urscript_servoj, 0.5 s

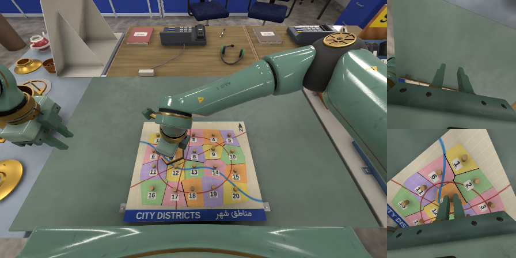R joints 99 4 -109 106 -123 76 15, 372 72 47, 6 16 -98, 94 -35 0, 11. L joints 78 84 -71 130 121 -108 -6, 365 366 127, 0 0 -100, 100 8 0, 29. Torso joints 278. Base. Head 0 57. Camera 161 0 499, 54 0 -84, 0 -100 0
servoj([1.7283, 0.0671, -1.8939, 1.8513, -2.1549, 1.3210, 0.2540]) # right
rq_move(230) # right
servoj([1.3619, 1.4682, -1.2464, 2.2629, 2.1034, -1.8811, -0.1019]) # left
rq_move(188) # left
set_torso([0.278])
set_base([0.000, 0.000, 0.0000])
set_head([-0.0015, 0.9950])

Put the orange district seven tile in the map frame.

servoj([1.7226, 0.0708, -1.8998, 1.8537, -2.1626, 1.3162, 0.2572]) # right
rq_move(255) # right
servoj([1.3622, 1.4670, -1.2469, 2.2638, 2.1029, -1.8819, -0.0979]) # left
